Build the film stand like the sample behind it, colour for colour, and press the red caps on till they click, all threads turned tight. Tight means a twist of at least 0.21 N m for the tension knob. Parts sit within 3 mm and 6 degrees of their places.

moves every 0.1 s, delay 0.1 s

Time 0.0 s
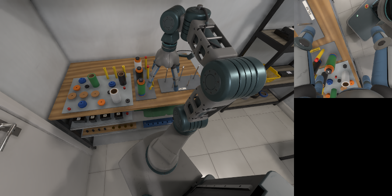C553 R522603362500600500417500445160t500407658i593500658m500593658r407500658e549547300 E467553

hold
E510501
E535502
E568504
E596505
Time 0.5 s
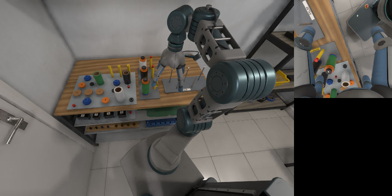C554 R533603360500600500413500452160t500407658i593500658m500593658r407500658e554547296 E472553

E607506
E599505
E572504
hold
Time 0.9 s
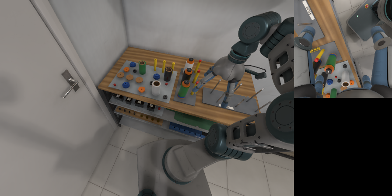C555 R580603339500600500401500488160t500407658i593500658m500593658r407500658e575547272 E494555

hold
hold
hold
hold
